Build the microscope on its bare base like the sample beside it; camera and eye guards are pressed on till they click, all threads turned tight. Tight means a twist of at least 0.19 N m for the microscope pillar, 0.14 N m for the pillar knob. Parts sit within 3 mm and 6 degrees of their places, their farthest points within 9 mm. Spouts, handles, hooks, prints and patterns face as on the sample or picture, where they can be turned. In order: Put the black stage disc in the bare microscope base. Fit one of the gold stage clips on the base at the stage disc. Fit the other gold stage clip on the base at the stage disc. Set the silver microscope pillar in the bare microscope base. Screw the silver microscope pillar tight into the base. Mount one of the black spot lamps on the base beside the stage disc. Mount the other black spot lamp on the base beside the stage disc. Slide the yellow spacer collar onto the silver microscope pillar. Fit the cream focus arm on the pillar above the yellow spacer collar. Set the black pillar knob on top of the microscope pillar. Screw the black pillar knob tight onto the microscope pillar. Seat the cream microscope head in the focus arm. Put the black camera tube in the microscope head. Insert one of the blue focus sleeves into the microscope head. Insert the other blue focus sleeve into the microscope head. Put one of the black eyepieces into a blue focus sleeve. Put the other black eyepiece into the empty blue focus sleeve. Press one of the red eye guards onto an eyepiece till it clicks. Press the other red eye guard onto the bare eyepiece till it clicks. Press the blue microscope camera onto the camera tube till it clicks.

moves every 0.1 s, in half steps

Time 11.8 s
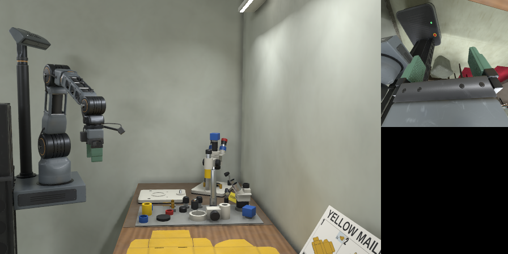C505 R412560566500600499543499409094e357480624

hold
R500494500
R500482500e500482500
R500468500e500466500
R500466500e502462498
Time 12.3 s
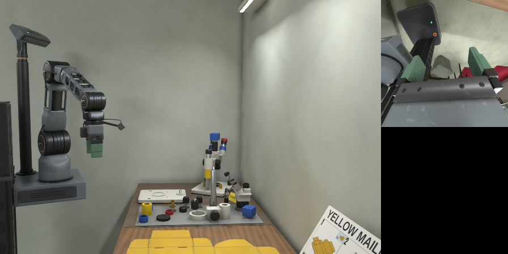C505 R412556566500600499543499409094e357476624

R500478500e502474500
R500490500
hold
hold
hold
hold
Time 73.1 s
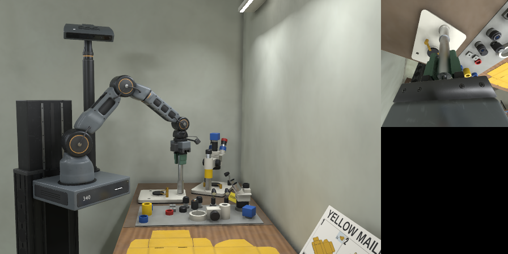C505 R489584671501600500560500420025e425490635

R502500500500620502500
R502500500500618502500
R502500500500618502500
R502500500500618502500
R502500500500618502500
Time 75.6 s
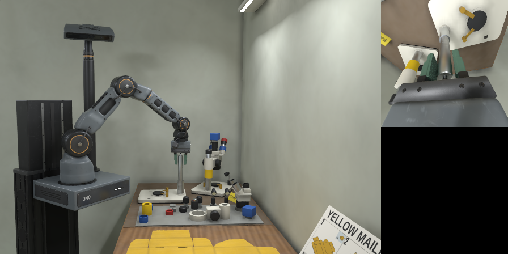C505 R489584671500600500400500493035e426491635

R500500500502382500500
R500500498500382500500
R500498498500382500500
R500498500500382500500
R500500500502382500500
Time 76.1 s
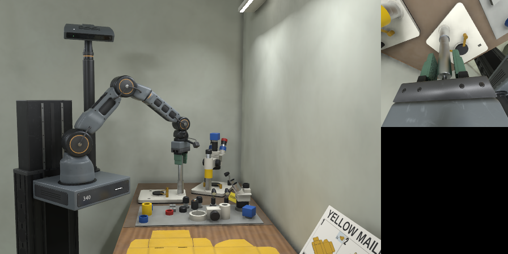C505 R489584671500600500459500409035e426491635

R500500500500382500500
R500500500500382500500
R500500500500382500500
R500500500502382500500
R500500500502380500500
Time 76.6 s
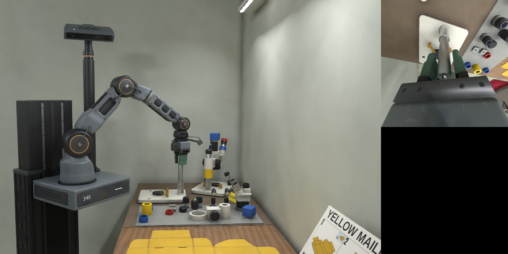C505 R489584671500600500551500414035e426491635

R500498500500380500500
R500498500500382500500
R500500500500382500500
R500500498502382500500
R500500498502382500500
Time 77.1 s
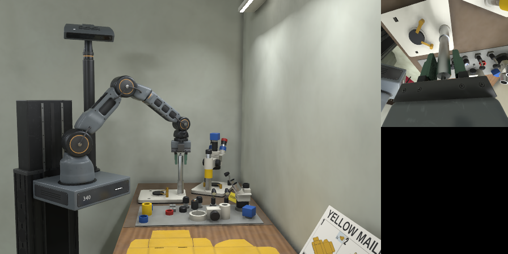C505 R489584671500600500599500515035e426491635

R500498500500382500500
R500500500500382498500
R500500500502384500500
R500500498502398500500
R500500500500418500465
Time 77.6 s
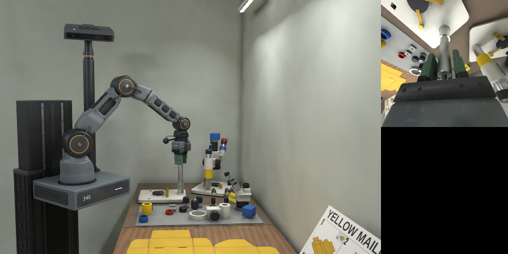C505 R489584671500600501545500589035e426491635

R498500500500454500500
R500498500500484500500
hold
hold
hold
hold
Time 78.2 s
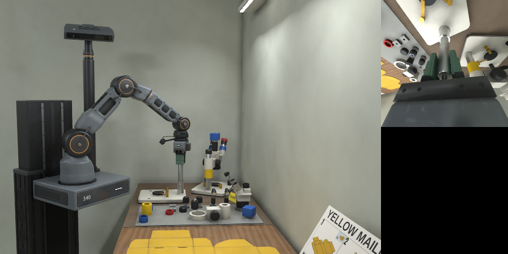C505 R489584671500600500518500598025e426491635

hold
R500500500500532500500
R500500500500566500500
R500500500500594500500
R500502500498610500500
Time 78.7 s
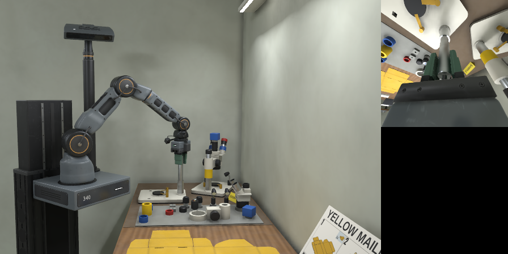C505 R489584671500600501564499577025e426491635

R500502500498618500500
R500502498498620500500
R502502500498620500500
R502502500498620502500
R500502500498620502500
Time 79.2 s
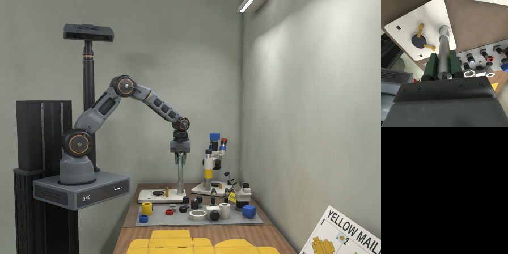C505 R489584671501600501598499480025e425490635

R502502500498620502500
R502502500498620502500
R502502500498620502500
R502502500498620504500
R502502500500620504500
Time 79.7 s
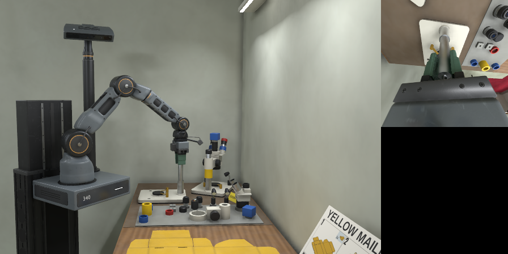C505 R489584671502600500527500404025e425490635

R502502500500622504500
R502502500500622504500
R502502500500620504500
R502502498500620502500
R502502498500620502500
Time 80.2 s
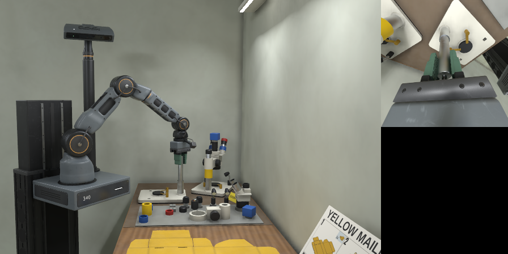C505 R489584671501600500435501424025e425491635

R502502498500620502500
R502502498502620502500
R502502498502620502500
R502500498502606502500
R502500500500586502500
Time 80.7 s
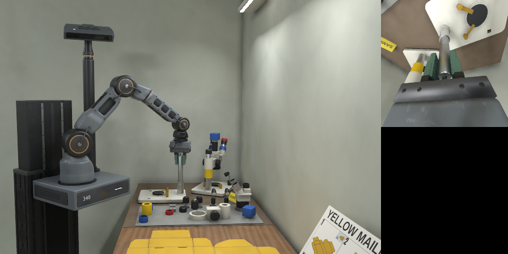C505 R489584671501600501401501517025e425490635

R502500500498552502500
R502500502498522502500
hold
hold
R502500502500520502500
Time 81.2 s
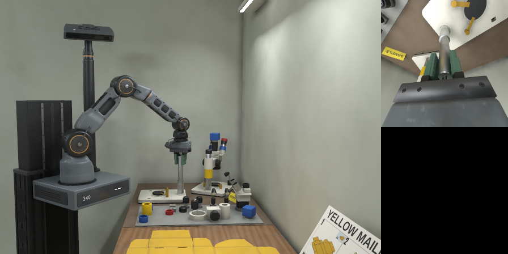C505 R489584671501600500408501540025e426491635

R502500502500540502500
R502500502500548502500
R502500500500548502500
R502500500500534502500
R500500498
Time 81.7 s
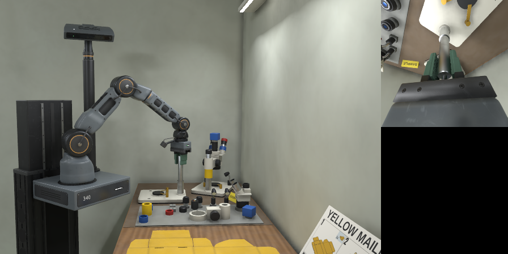C505 R489584671501600500426500567025e426491635

hold
hold
R500500498500502502510
hold
hold
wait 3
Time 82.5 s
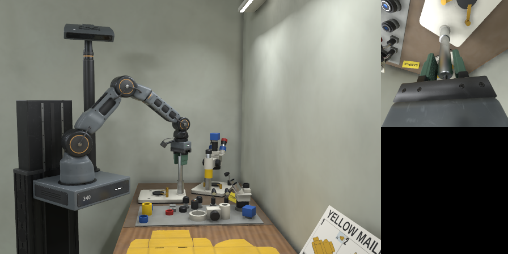C505 R489584671500600500427500568035e426491635

R500500500500486500500
R500500500500460500500
R500500500502432500500
R500500502502414500500
R500500500500404500500
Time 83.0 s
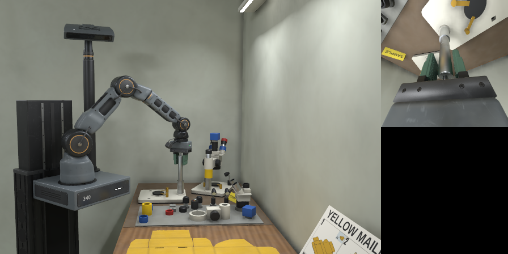C505 R489584671500600501405500531035e426491635

R498500500500398500500
R500500500500404500500
R500500500502420500500
R500500500502446500465
R500500498500474500500
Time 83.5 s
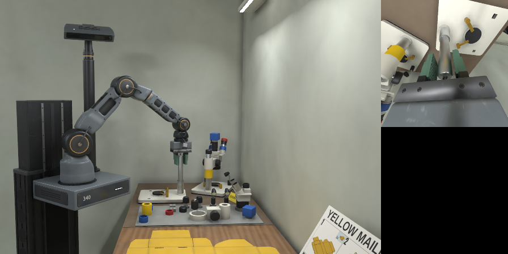C505 R489585671500600501409500458035e426491635

hold
hold
hold
hold
R500500500500514500500
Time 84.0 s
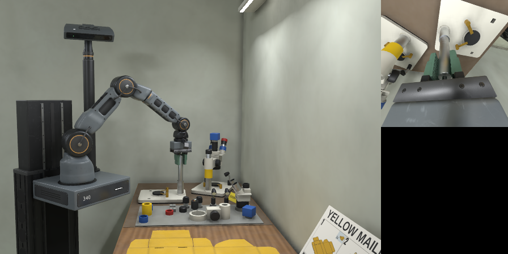C505 R489585671500600500411501454025e426491635

R500500500500536500500
R500500500500554502500
R500500500500562502500
R500500500498552500500
hold
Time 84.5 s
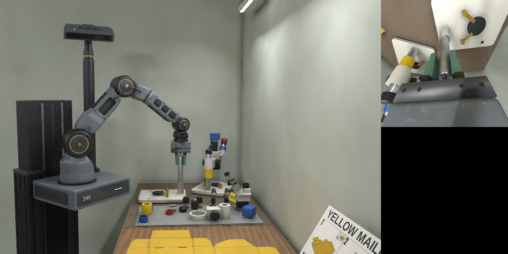C505 R489585671501600501401501489025e426491635

R502500500498510502500
R502500500500504502500
hold
R502500500500502502510
hold
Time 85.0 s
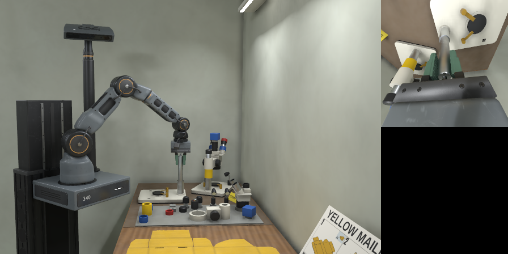C505 R489585671501600501400501496026e426491635

hold
R500500500
hold
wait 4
R498500500
hold
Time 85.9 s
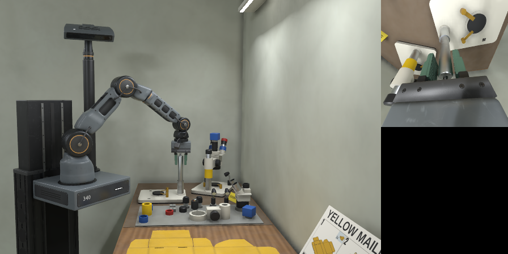C505 R489585671500600501400500497035e426491635

hold
R500500500
hold
R500498500
R500480500
R500460500
R500446500
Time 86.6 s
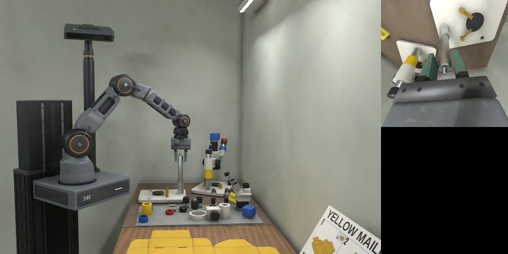C505 R489579671500600501400500497035e424489634

R500442500
R502440500
R504442496
R519456482
R535476465
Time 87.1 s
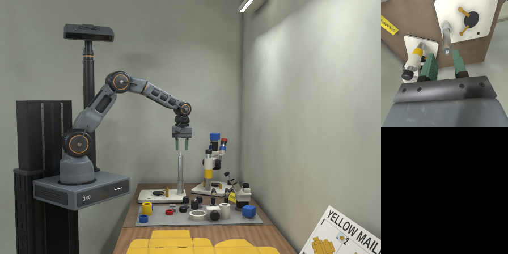C505 R492565669500600501400500497035e421486632

R558508445500498500500
R574532428500496498497
R583552417
R585562417498498498500
R583572419498498498500
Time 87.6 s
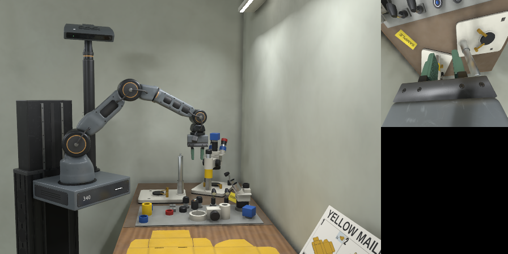C505 R512576649500600500400500494032e434495627

R582580421500496498500
R572584428
R561584439500498498500
R543574458
R524558478
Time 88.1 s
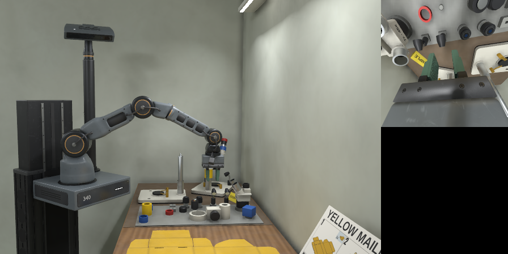C505 R527597633501600500400501492032e449513621

R509536493
R502518500
R500506500
R500502500
hold
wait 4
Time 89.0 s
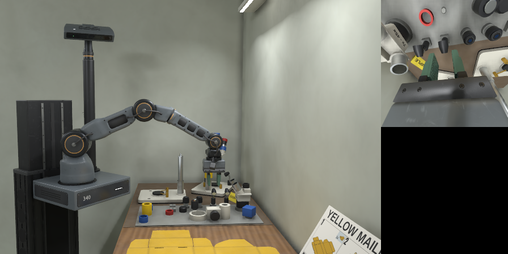C505 R528600633501600500400501492032e451516621

R500518500
R500538500
R500554500500500502500
R500558500
R500556500
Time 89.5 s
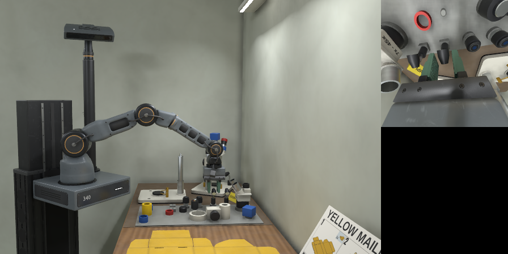C505 R528610633500600500400500492032e453522621

R498550500
R500534500
R500516500
R500504500
hold
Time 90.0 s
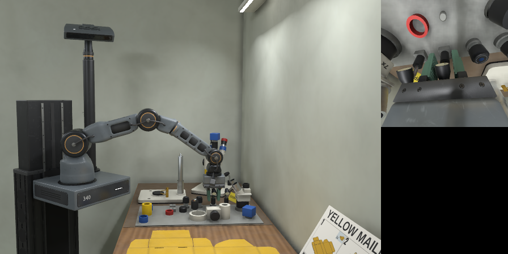C505 R528618633501600500400500492032e455526621

R500500500
R500500500500500500468
hold
hold
hold
hold
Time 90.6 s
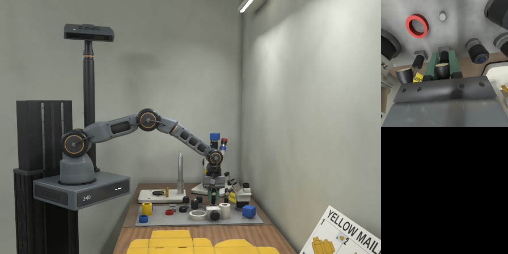C505 R528618633501600500400500492021e455526621

hold
hold
hold
R500480500
R500460500
R494436501
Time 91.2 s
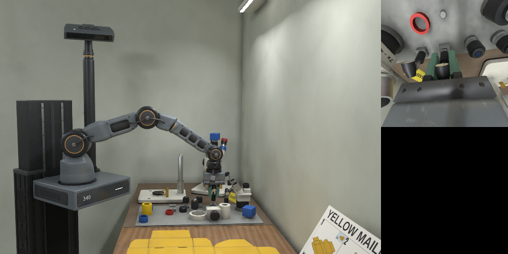C505 R528613633501600500400501492020e454524621

R482424504
R457408510
R431402516
R410408524
R398422533
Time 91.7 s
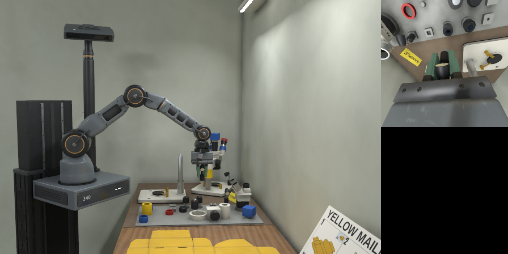C505 R515592636501600500400501492020e441501622

R389436543
R384450552
R383468560
R383484568
R388500574
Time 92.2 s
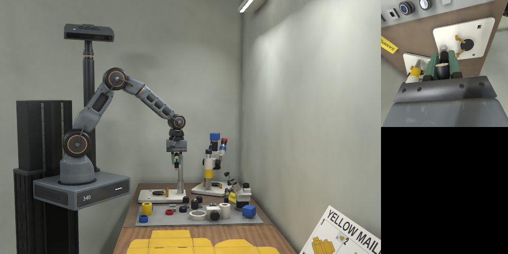C505 R482580652501600500400501492020e419483625

R390516579
R399534583
R407548584
R417564583500502502500
R427578582
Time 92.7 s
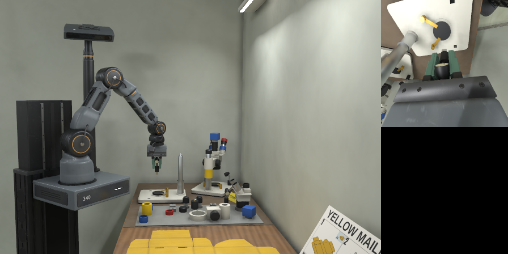C505 R458592674500600500400500493020e411482634

R442590571
R457596556502500500500
R475582534
R489564517
R499540506
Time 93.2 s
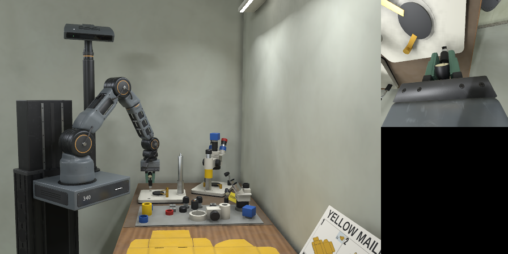C505 R450611684500600500400500493020e417491648

R500522502
hold
hold
R500500500
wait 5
R500502500
R500504502
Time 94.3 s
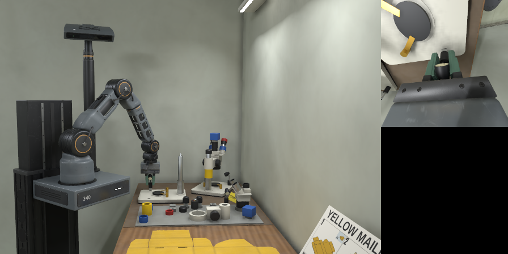C505 R450614685500600501400500493020e418493650

R500508502
R500508500
R500506500
hold
hold
hold
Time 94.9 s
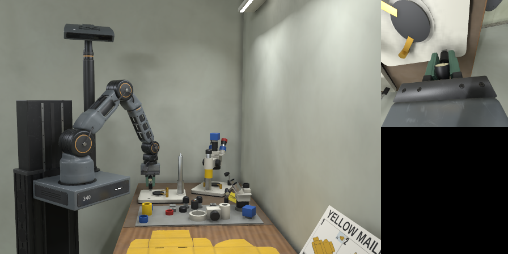C505 R450616685500600500400500493020e418494651

R500506500
R500512500
R500514500
R500510500
hold
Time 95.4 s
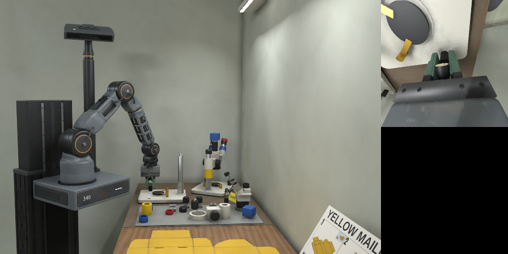C505 R450618685500600500400500493020e420496652

hold
R500502500500500500510
hold
hold
hold
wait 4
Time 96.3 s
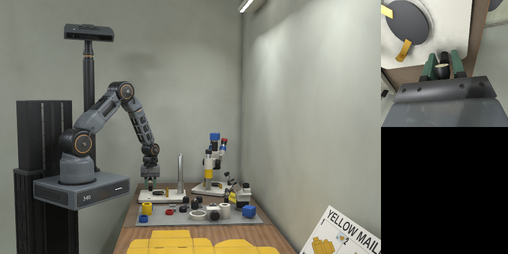C505 R450618685500600500400500493030e420496652

R500480500
R500458500
R500444498
R500442498
R502438500
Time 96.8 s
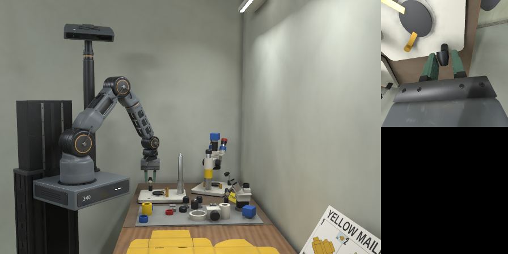C505 R450608685500600501400500493030e415490647

R502434500500498500500
R512420495502486500500
R523406490502472500500
R541398485504450502500
R552398480506430503500
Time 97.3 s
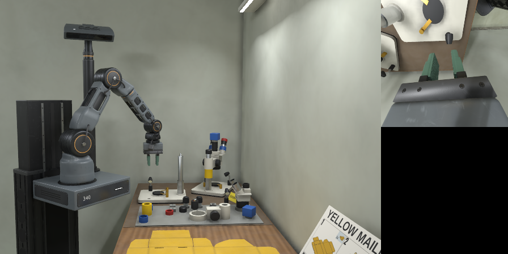C505 R455585683500600502404501473030e408481636

R560410477506420503500
R562426475506418503500
R562442475504418506500
R564450473504416506500
R564460473502416506500
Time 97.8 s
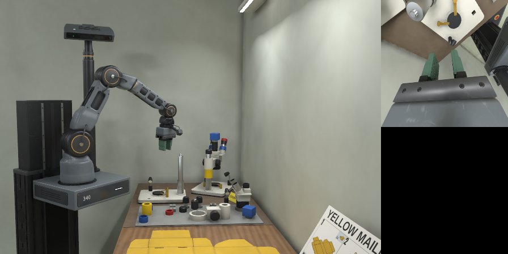C505 R469568677494600505441500419030e411481630

R562468473503418508500
R562476473501418508500
R562482471501418508500
R562488469499418508500
R564494469499418506500
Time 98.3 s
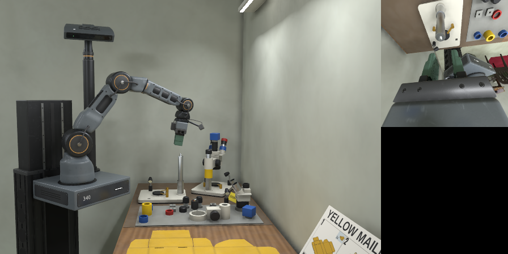C505 R487560668485599497519500402030e423488632

R566502468499416506500
R566508468497418506500
R566516468495418506500
R566522468494418504500
R568530468494416502500
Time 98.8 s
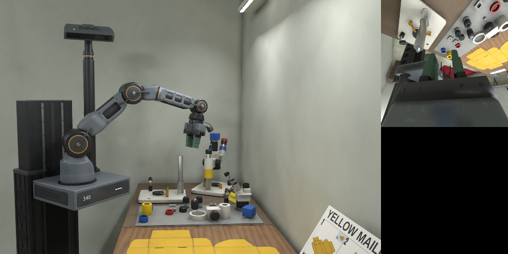C505 R505563660487597481581500441030e435499635

R570536468492418503500
R571544466492418501500
R571554466492418501500
R573566466492416499500
R575578466494418497500
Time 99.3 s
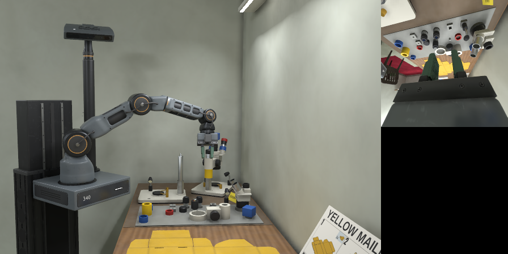C505 R521573652501596470600500505030e444511635

R571590464494426497500
R561596465496438496500
R544584474498460496500
R527562482498478498500
R511536491500492498500
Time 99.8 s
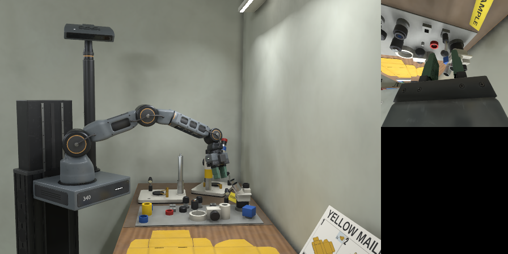C505 R537595644519594471584500555030e451523633

R506520496
hold
hold
hold
hold
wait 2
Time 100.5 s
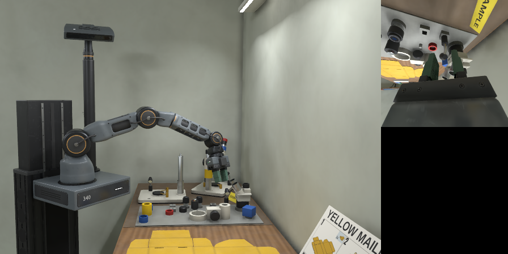C505 R538599643520594472583500556030e452524632

R501516494
R505534490
R509548485
R511552483
R511552483
